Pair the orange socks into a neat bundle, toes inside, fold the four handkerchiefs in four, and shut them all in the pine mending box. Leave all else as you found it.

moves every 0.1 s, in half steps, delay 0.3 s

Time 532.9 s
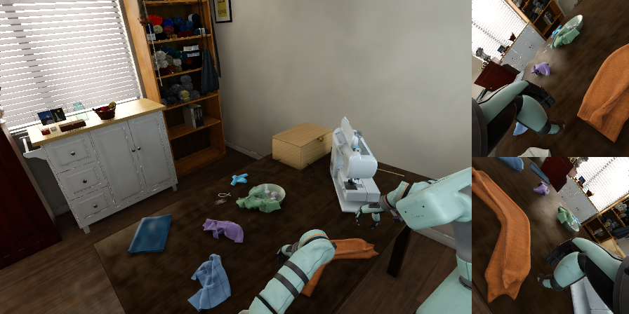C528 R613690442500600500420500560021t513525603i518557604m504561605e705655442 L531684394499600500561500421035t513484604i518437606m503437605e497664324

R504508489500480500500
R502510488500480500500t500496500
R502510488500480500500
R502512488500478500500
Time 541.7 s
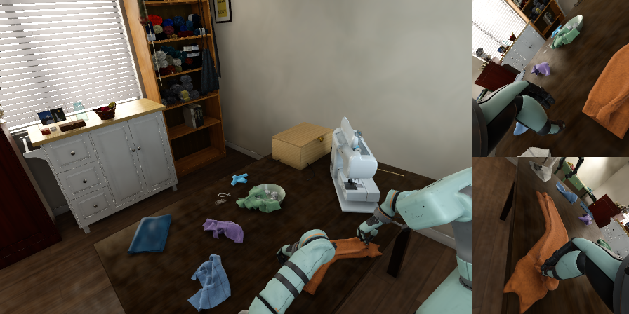C528 R611704434507600500400507504000t511536605i518538604m502541606e705665441 L531684394499600500561501421035t513484604i518437606m503437605e497664325

R482482497501500494500
R484486499501500496500
R490490498
hold
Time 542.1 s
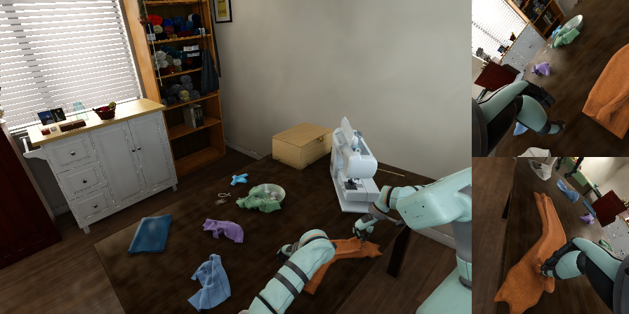C528 R607700434512599500401512504000t511536605i518538604m502541606e698663444 L531684394499600500561501421035t513484604i518437606m503437605e497664325

R502498498500500500500
R502498498
R498496498
R490492498499500496500
R482490499500500492500
R476488497500500492500
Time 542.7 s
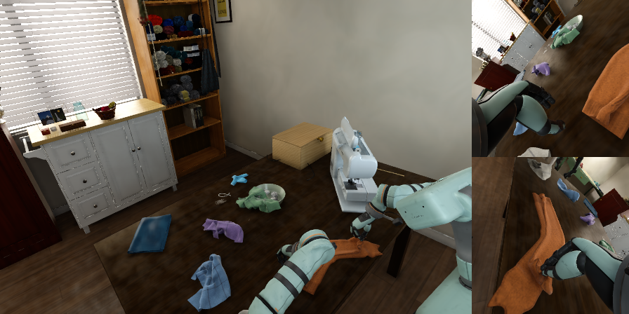C528 R606699434514599500401514504000t511536605i518538604m502541606e694663446 L531684394499600500561501421035t513484604i518437606m503437605e497664324

R474488497500500492500
R472492497500500490500
R470494496502500488500
R468496496500500488500
